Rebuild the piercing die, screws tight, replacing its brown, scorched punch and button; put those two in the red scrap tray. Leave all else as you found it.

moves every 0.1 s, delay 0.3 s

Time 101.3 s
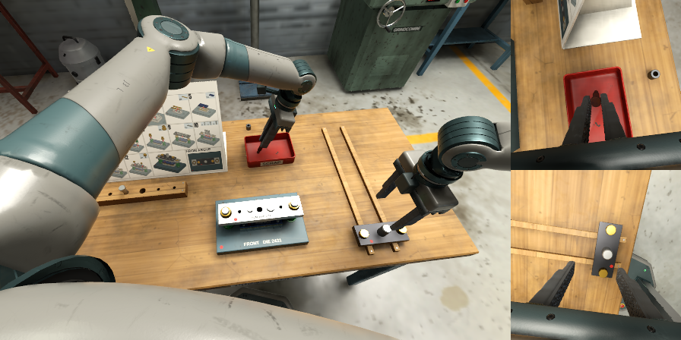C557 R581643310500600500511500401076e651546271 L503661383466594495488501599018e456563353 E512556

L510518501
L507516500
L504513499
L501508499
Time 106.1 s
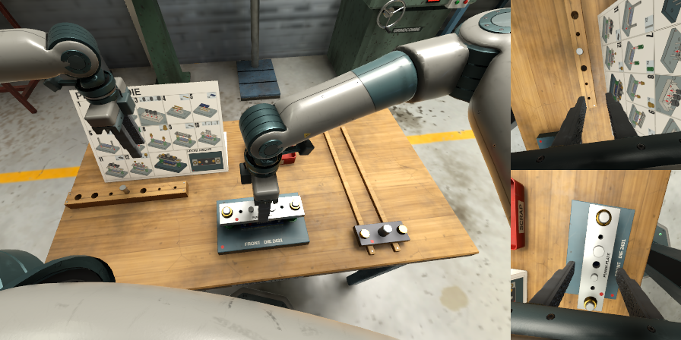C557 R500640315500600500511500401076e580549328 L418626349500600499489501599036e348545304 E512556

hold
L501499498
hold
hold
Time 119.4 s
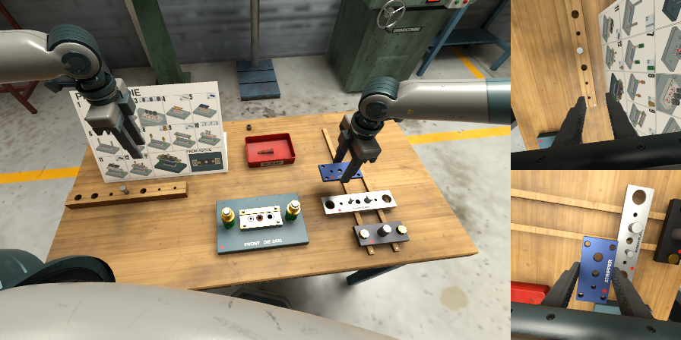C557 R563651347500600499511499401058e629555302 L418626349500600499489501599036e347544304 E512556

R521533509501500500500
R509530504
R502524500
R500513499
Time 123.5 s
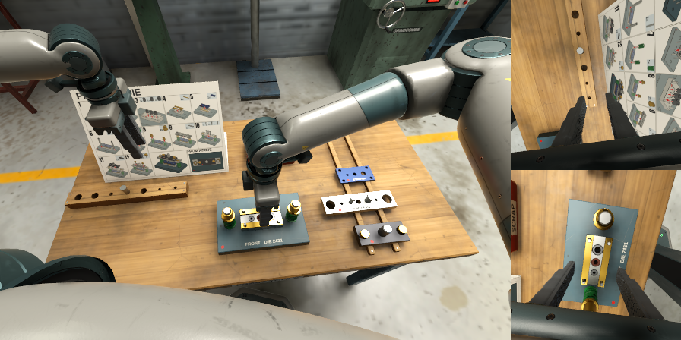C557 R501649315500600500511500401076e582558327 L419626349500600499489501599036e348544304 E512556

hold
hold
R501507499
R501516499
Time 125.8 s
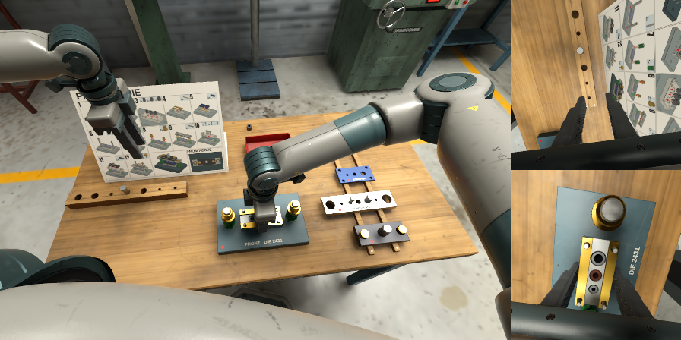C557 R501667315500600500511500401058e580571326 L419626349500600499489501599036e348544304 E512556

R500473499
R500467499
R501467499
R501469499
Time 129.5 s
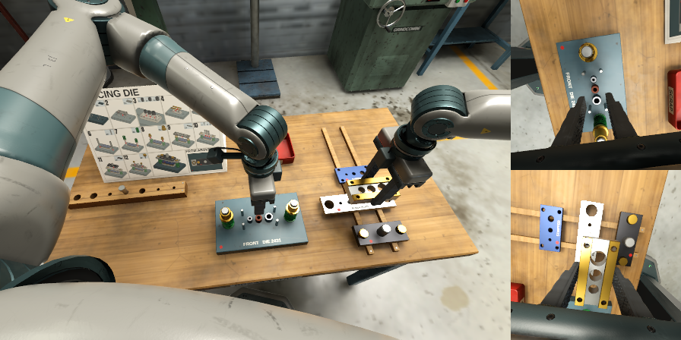C557 R573638323499600500511500401058e643546283 L498644315499600499489500599036e427552355 E512556

hold
hold
R499496498
hold
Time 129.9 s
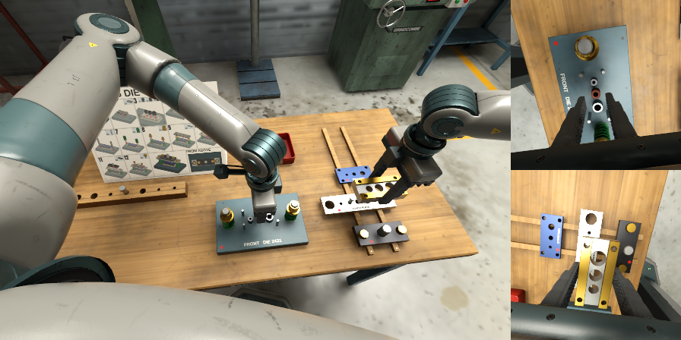C557 R577638323500600500511500401058e646546280 L499655315500600499489501599036e429561354 E512556

hold
L498500499
R497495500 L497500499
R496495500 L496500500
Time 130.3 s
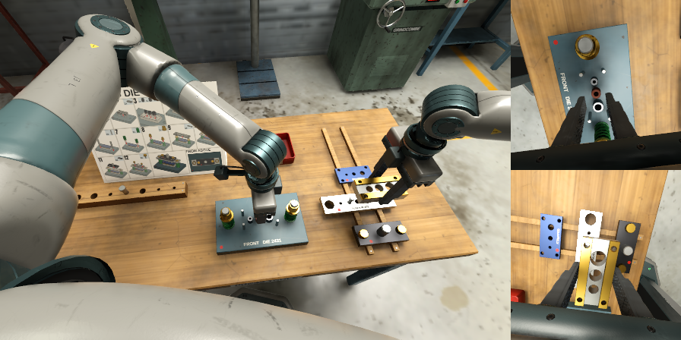C557 R577638323500600500511500401058e645547280 L499655315500600499489501599036e429562354 E512556

hold
hold
hold
hold
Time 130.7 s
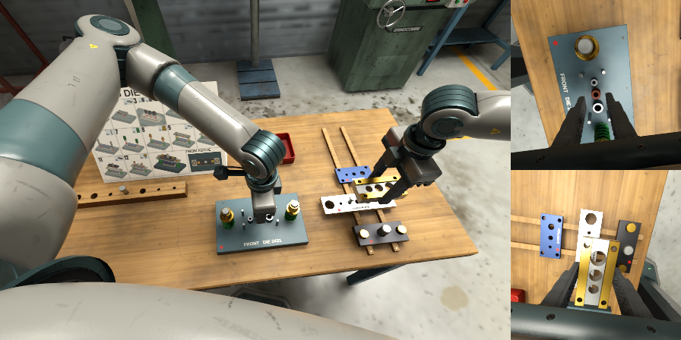C557 R576638323500600500511500401058e645546280 L499656315500600499489501599036e429562354 E512556

L499511498
L500523497501500500500
L499531497e505521498
L499528498
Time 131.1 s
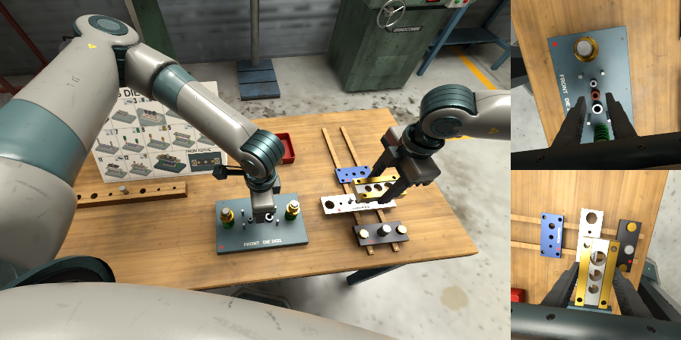C557 R576638324500600500511500401058e645546281 L499656315500600499489501599036e428562354 E512556

L499519499
hold
hold
L499500499500500499464
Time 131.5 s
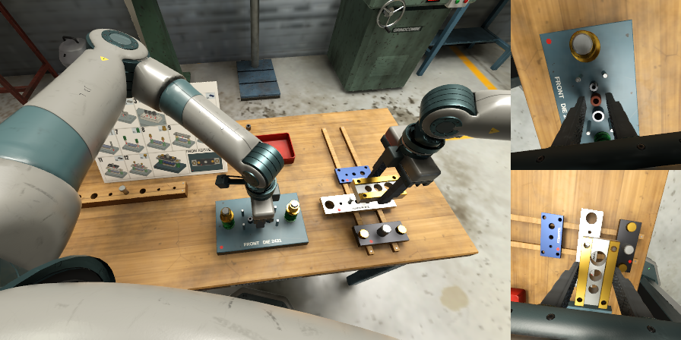C557 R576638324500600500511500401058e645546281 L499665315499600500489500599036e430567353 E512556

hold
hold
L499499499500500500500
L499498499
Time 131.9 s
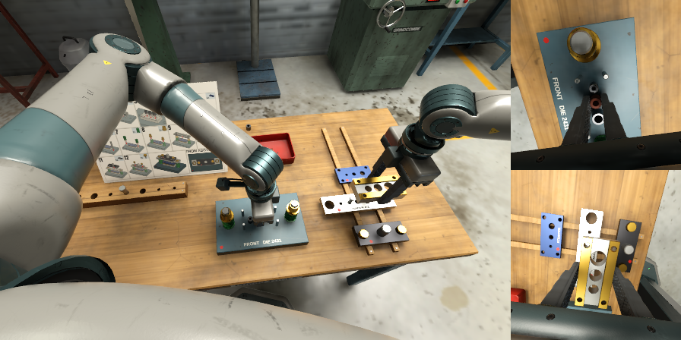C557 R576638324500600500511500401058e645547281 L499666315500600500489500599019e430569353 E512556

L499492499
L499486499
L499478498
L498473498
L498470498
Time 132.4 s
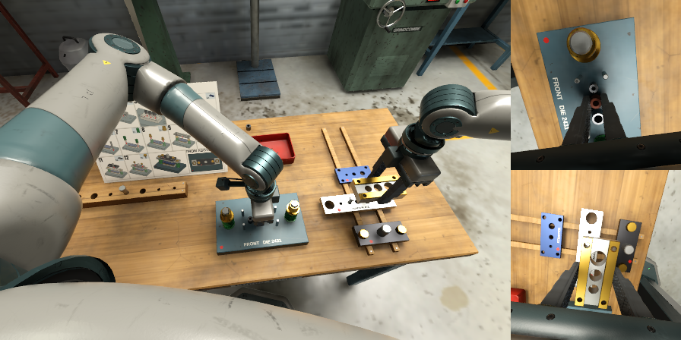C557 R576638324500600500511500401058e645547281 L499666315500600500489500599019e429569353 E512556

L498471499
L499479499
hold
hold
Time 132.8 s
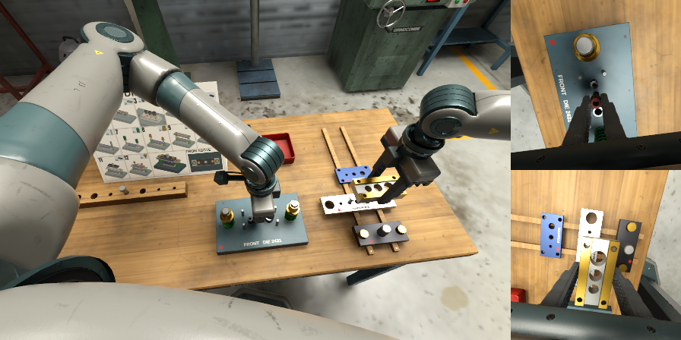C557 R576638324500600500511500401058e645547281 L499658315500600500489500599019e429564354 E512556

hold
hold
L502499509
L506499522
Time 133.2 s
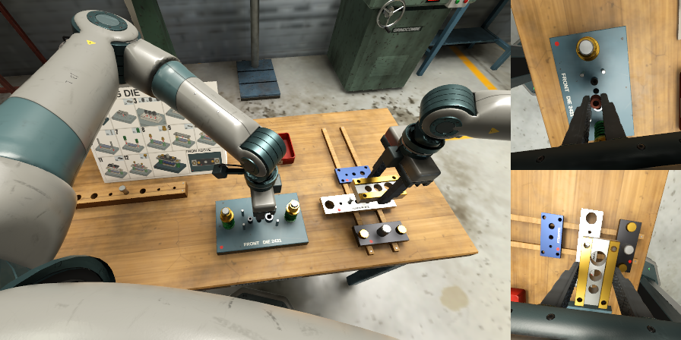C557 R576638324500600500511500401058e645547281 L499653315500600500489500599019e429560354 E512556

L512499540
L516498553e499490500
L519498562e501488501
L520498566
L520498566
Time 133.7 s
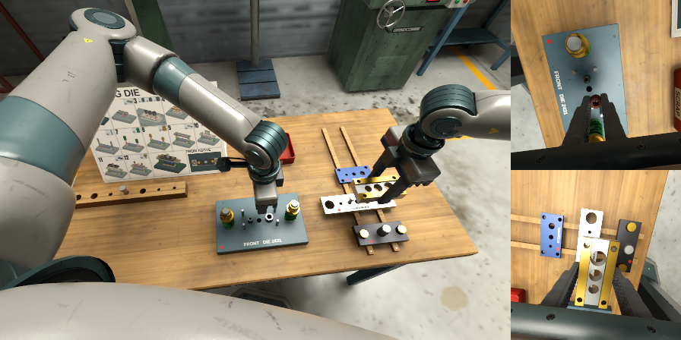C557 R576638324500600500511500401058e645547281 L501653321500600500489500599019e428559354 E512556

L520497566
L520497566
L521498566
L520498566e527504501
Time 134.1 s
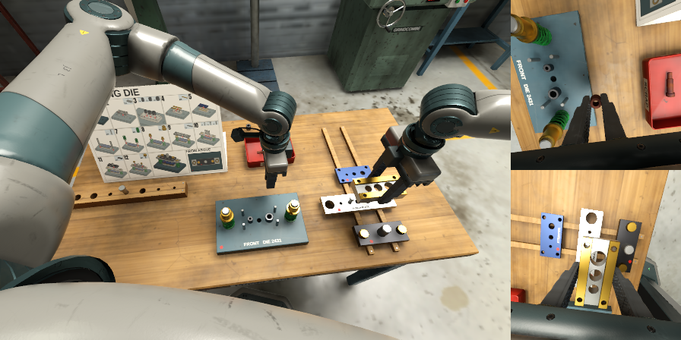C557 R576638323500600500511500401058e645546281 L508653341499600499489501599019e429556354 E512556

L520498566502499499500e529505500
L519499561e533507500
L517501554
L511509538
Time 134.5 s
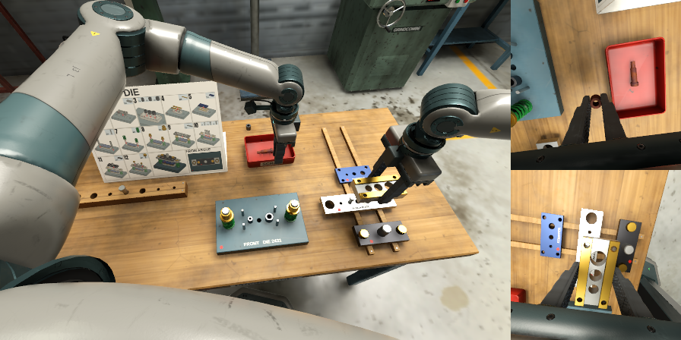C557 R576638323500600500511500401058e645546281 L515652363500600499489501599019e435557355 E512556

L506514524501500500500
L502513511
hold
hold
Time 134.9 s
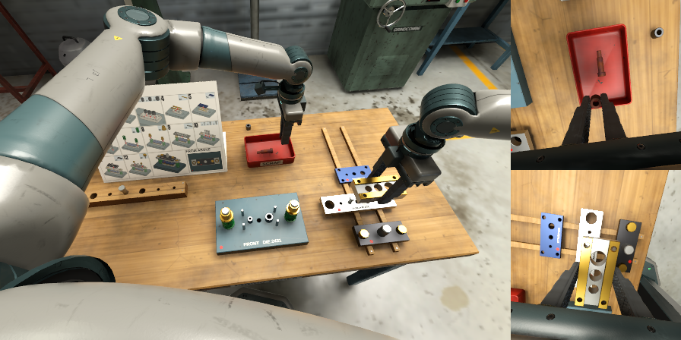C557 R576638323500600500511500401058e645546280 L521653382500600499488501599019e444559354 E512556

hold
L499499498
hold
hold
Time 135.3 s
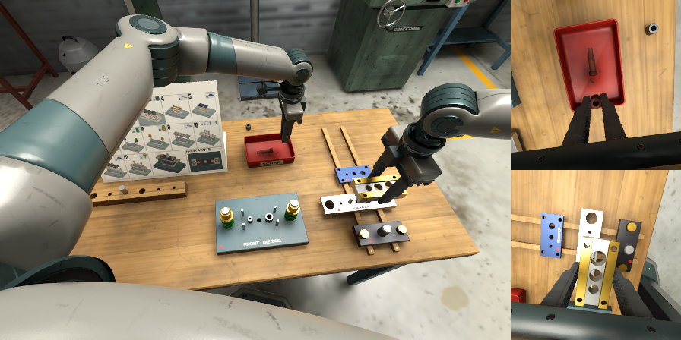C557 R576638323500600500511500401058e645546280 L522657385500600500488500599019e446562354 E512556

hold
L499498498
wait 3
L497508499
L495519500
L495532500
L496538499e510525496
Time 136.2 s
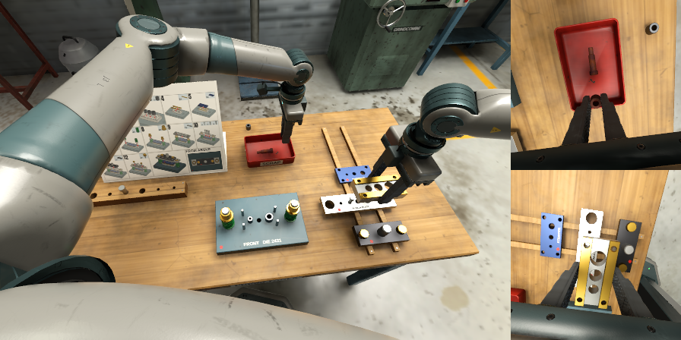C557 R576638323500600500511500401058e645546280 L522657385500600500488500599019e446562354 E512556

L498535498
L498526498
L498515499
L498506499
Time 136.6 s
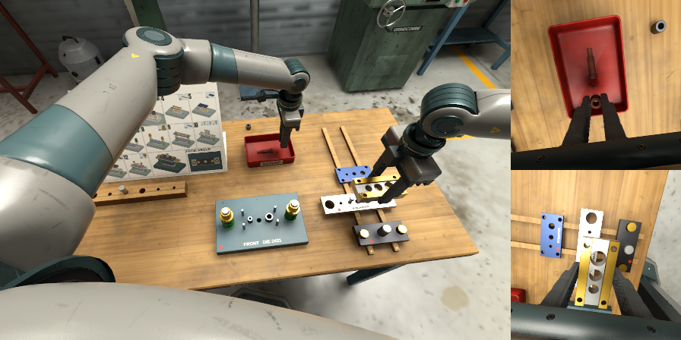C557 R576638323500600500511500401058e645546281 L521665385500600500488500599019e447567353 E512556

hold
hold
L499499499500499500516
hold
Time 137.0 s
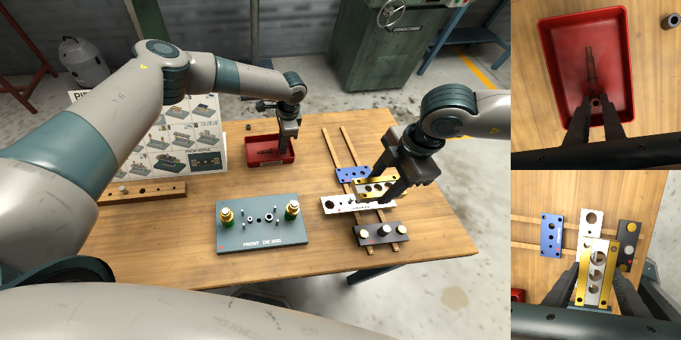C557 R576638323500600500511500401058e645546281 L521673385500600500488500599019e449572352 E512556

hold
hold
L498497499
L498489499500495500500
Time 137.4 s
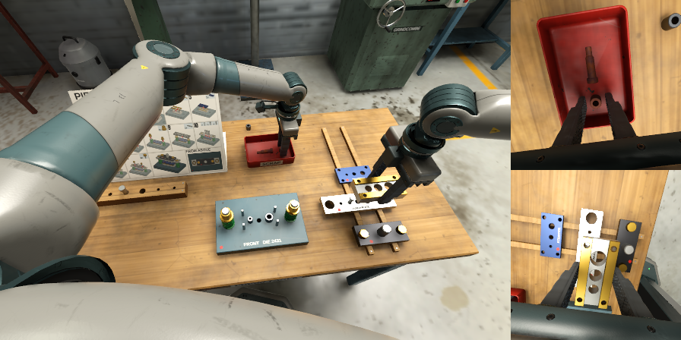C557 R576638323500600500511500401058e645546281 L521673385500600500487500599035e449572352 E512556

L498479499500489500500
L499468499500482500500
L499462498500478500500
L498458499500476500500e495475503
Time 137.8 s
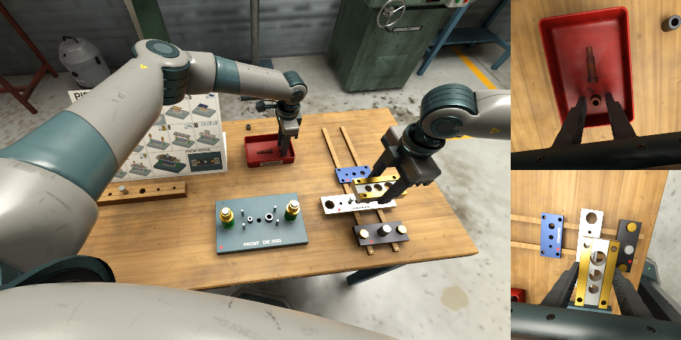C557 R576638323500600500511500401058e645546281 L521671385500600500485500599035e449571352 E512556

L497459500500475500500e494475502
L491463506500475500500e492478502
L484470512500475500506e491484502
L476480519500475500500
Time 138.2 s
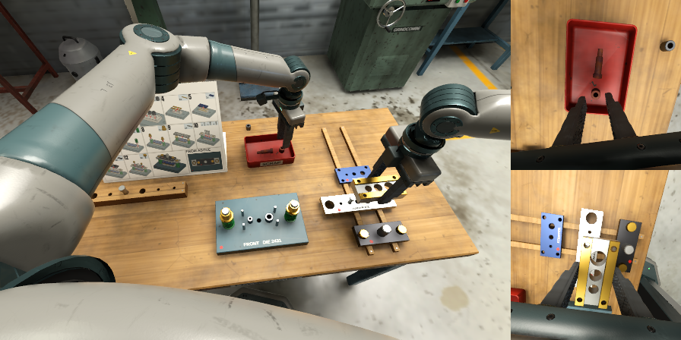C557 R576638323500600500511500401058e645546281 L521660385500600500462500592035e446565354 E512556

L472489523500475500500
L469495526500475500500
L468498527500475500500
L468499527500475500500
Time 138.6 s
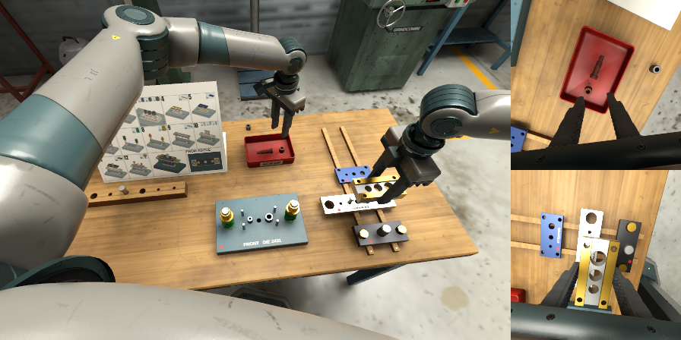C557 R576638323500600500511500401058e645546281 L516651389500600500437500578041e442558354 E512556

L468499527500475500500
L467499527500475500500e492501499
L468499527501475500500
L468499528501475500500
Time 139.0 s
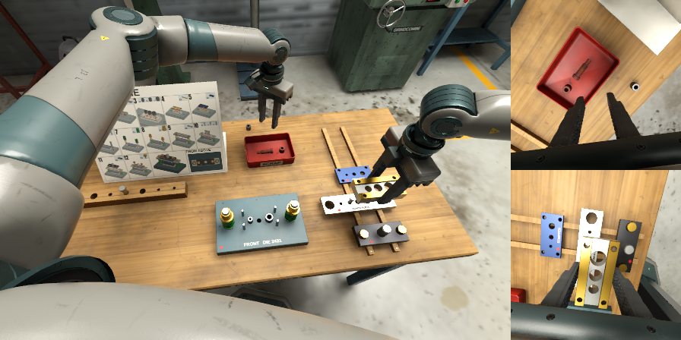C557 R576638323500600500511500401058e645546280 L507650399500600500418500557041e437559354 E512556

L469501527501476500500
L472510523500480500500
L477520518500485500500
L485529510
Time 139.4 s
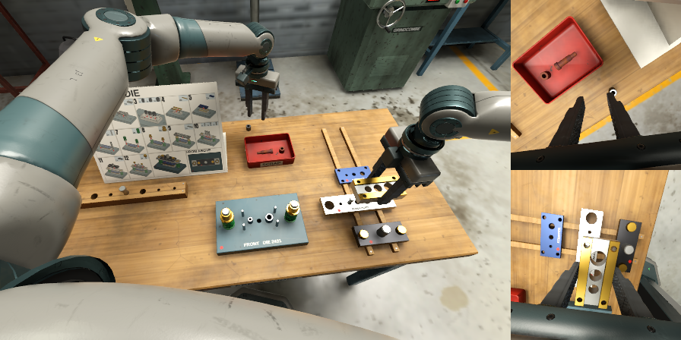C557 R576639323500600500511500401058e645547280 L497651408500600500405500531041e434559354 E512556

L492531504501496500500
L497523500
hold
hold
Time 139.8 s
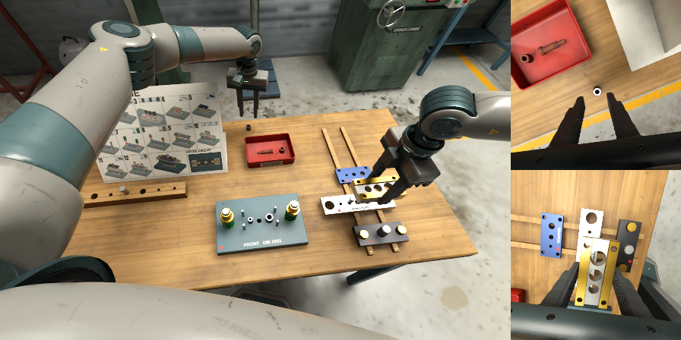C557 R576639323500600500511500401058e645547280 L490658414500600499401500515041e434564354 E512556

hold
hold
Le506497500
Le509490501
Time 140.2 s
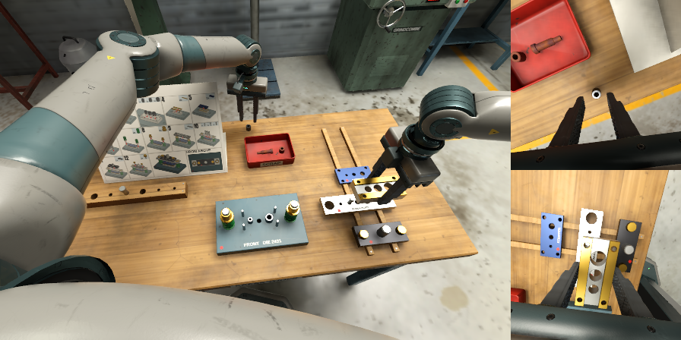C557 R576639323500600500511500401058e645547280 L490662414500600500401500515041e435568353 E512556

Le513483502
Le516481502
Le518482502
Le518483501
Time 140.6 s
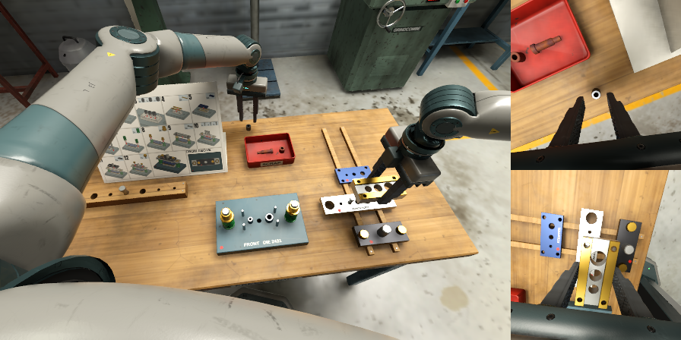C557 R576638323500600500511500401058e645546280 L490662414500600500401500515041e436566354 E512556

Le521483501
Le521484500
Le522486500
Le521487499
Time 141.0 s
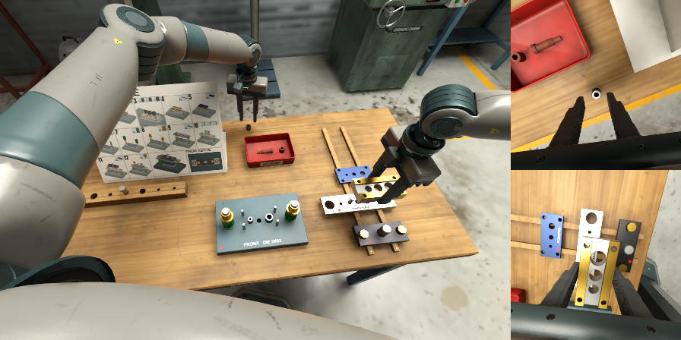C557 R576638323500600500511500401058e645546280 L490662414500600500401500515041e439558354 E512556

Re498498502 Le522489498
Le522491498
hold
hold
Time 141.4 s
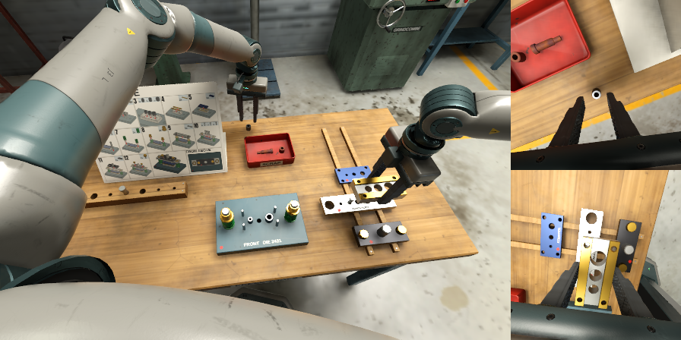C557 R576638323500600500511500401058e645547280 L490662414500600500401500515041e445552354 E512556

hold
hold
hold
L498505498500500500494
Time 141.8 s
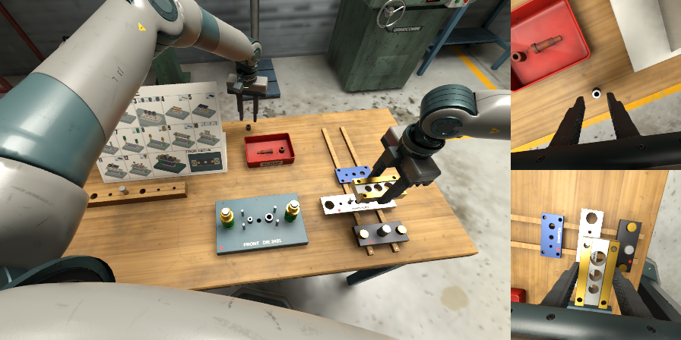C557 R576638323500600500511500401058e645546281 L490662414500600500401500515041e449548354 E512556

Re499500501 L498513498e499522500
L498523498e497533499
L497528498e498540500
L497526499
L497521499
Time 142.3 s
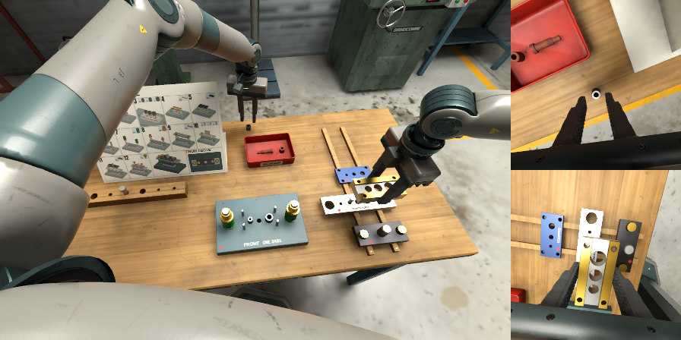C557 R576638323500600500511500401058e645546281 L490663414500600500401500515035e449549354 E512556

hold
L500505498
L499500498
L499499498500500499465
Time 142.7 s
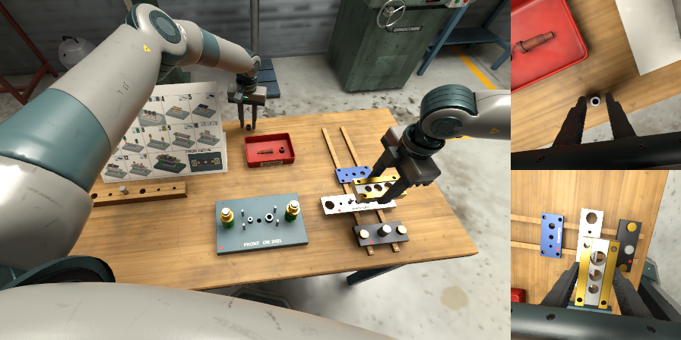C557 R576638323500600500511500401058e645545281 L489672414500600500401500515035e448559354 E512556

hold
hold
hold
L499497498
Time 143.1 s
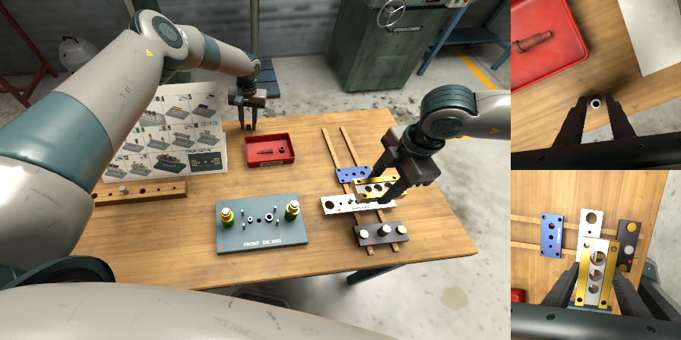C557 R576638323500600500511500401058e645545281 L489674414500600500401500515030e448561354 E512556

L499487498e497499500
L498475498e489492501
L498464498e485486502
L498460498e484487502
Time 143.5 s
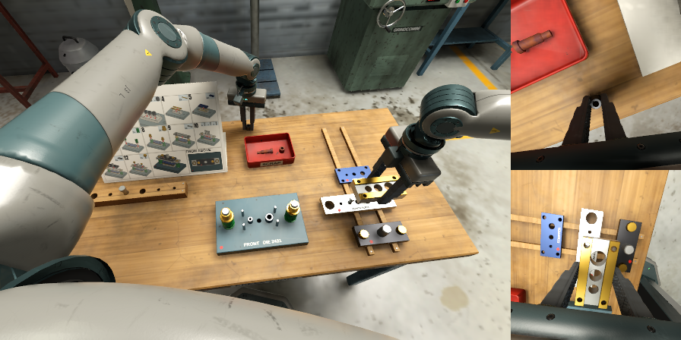C557 R576638323500600500511500401058e645545281 L490674414500600500401500515019e448561354 E512556

L499470498500500500500e490494501
L499482499e495502500
Le501504499
hold
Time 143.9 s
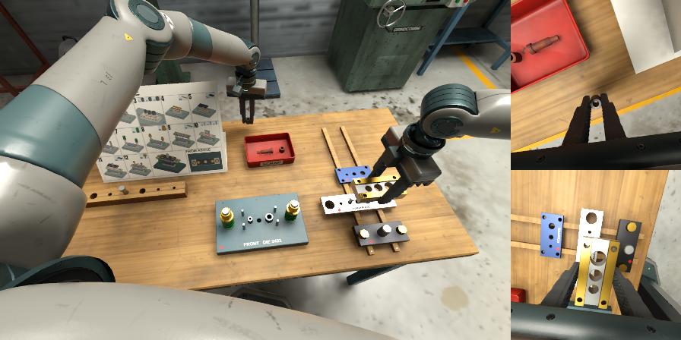C557 R576638323500600500511500401058e645545281 L490663414500600500401500515019e443555354 E512556

hold
hold
L507492492e502505500
L517486485e501502500
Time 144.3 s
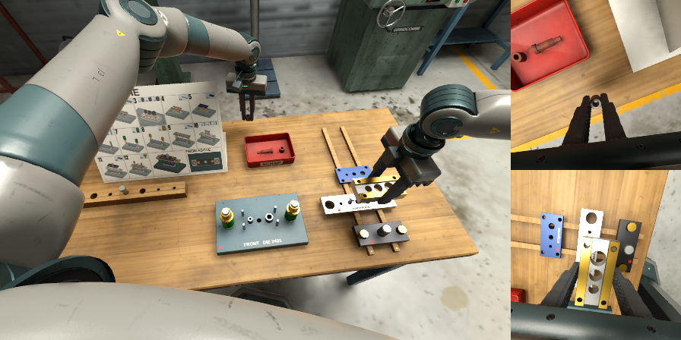C557 R576638323500600500511500401058e645545281 L490661414500600500401500515019e441554354 E512556

L527478473500502500500e499497500
L532475462500505500500
L526478451500511500500
L517484443500518500500
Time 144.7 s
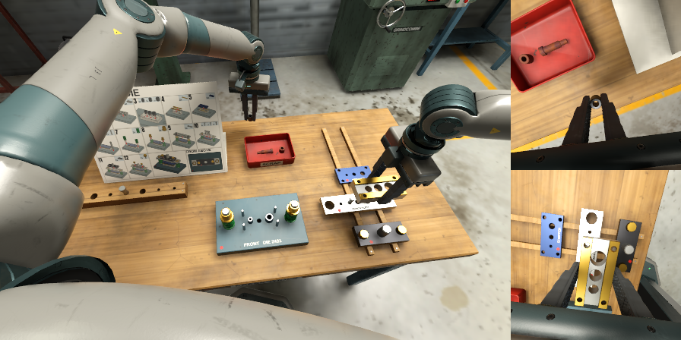C557 R576638323500600500511500401058e645545280 L493659412500600500401500515019e440554354 E512556

L507491439500523500500e484481499
L501494437499525499500e484483499
L499496437499526499500e485483498
L498497436499526500500e488486498
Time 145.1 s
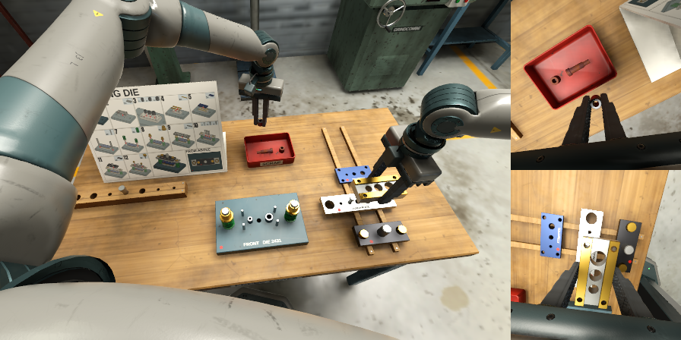C557 R576638323500600500511500401058e645545281 L501652397500600501404499528019e437547354 E512556

L498498436499526500500e491488498
L498498436499526500500e493489498
L497499437499525500500
L496499437499525500500
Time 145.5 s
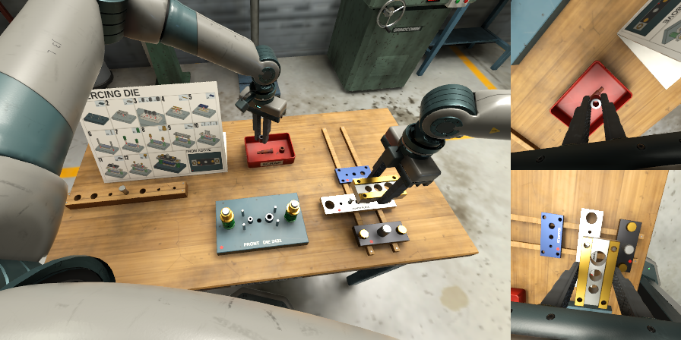C557 R576638323500600500511500401058e645545281 L502651377500600501416500554019e432540354 E512556

R498495499 L495500436499525500500
L495500436499526500500e505496500
L495500437499526500500e510495500
L495500437500526500500
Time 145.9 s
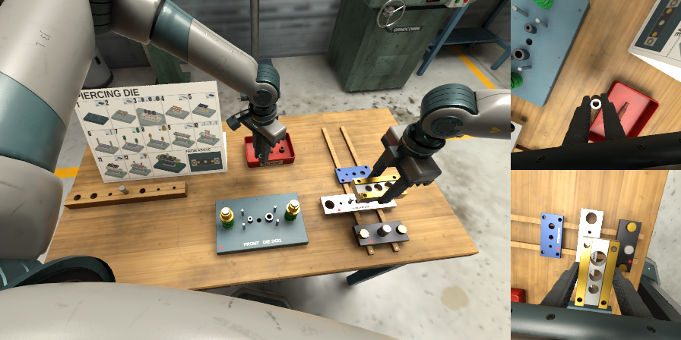C557 R576638323500600500511500401058e645545281 L501651357500600501435500576019e429536353 E512556

L496500437500526500500
L496501437500525500500
L496504441499523501500
L495509447499520500500
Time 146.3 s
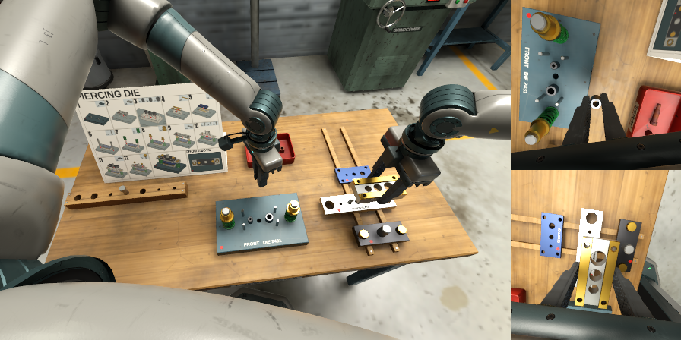C557 R576638323500600500511500401058e645546281 L500652337501600501460500592019e432535353 E512556

L496517462499514500500e522518501
L497523477
L498519490500503500500
L499511496
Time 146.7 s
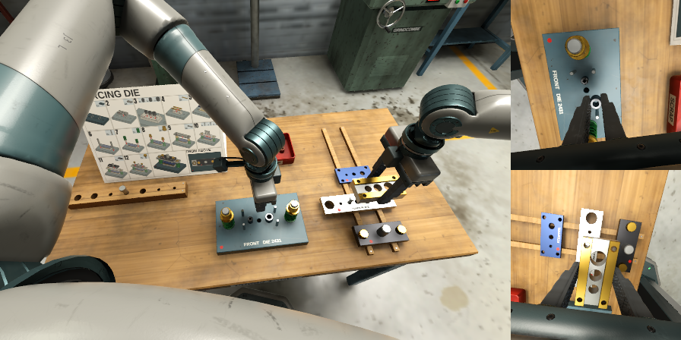C557 R576638324500600500511500401058e645546281 L499654318500600500484500599019e438537354 E512556

hold
hold
hold
L499503499e496508501
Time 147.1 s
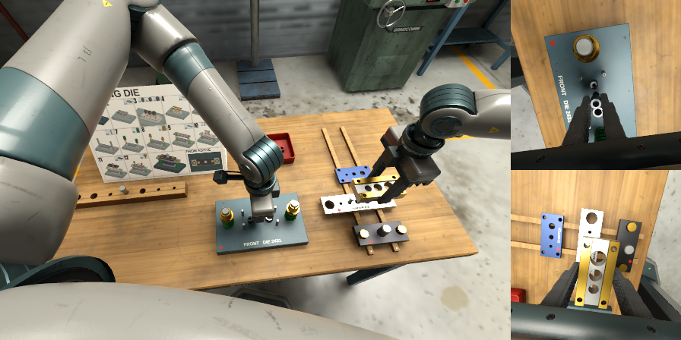C557 R576638324500600500511500401058e645545281 L498659315500600500489500599019e442542354 E512556

L499507499e495516501
L499512499e492522502
L498514499e492526501
L499514499
L499513499
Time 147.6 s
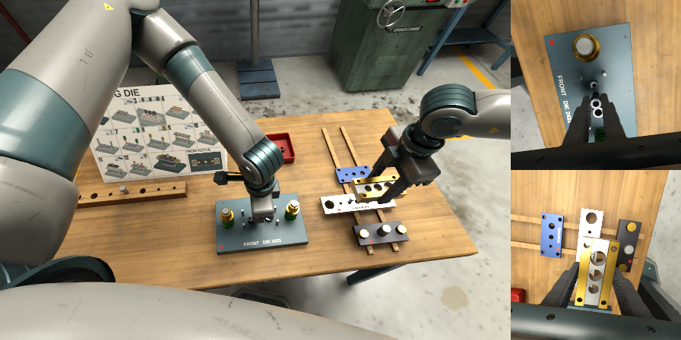C557 R576638324500600500511500401058e645545281 L499660315500600500489500599019e442544355 E512556

L499509499
hold
hold
hold
